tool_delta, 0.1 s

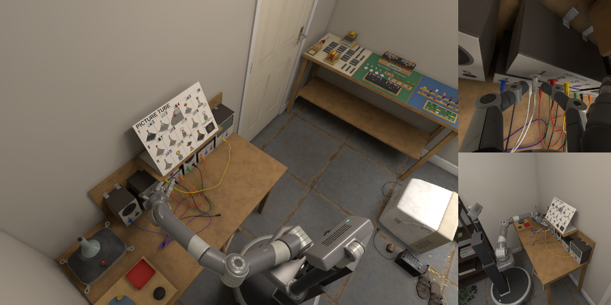R -307 1325 666, -30 66 69, 56 -47 69, 23, tips 0 -24 176, 30 124 157, 0 22 178, -30 124 158. Camera 1460, 6 81 59, 100 -7 0

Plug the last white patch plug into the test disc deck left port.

R500501500500500500498t500502500i500500500m500499500r500502498
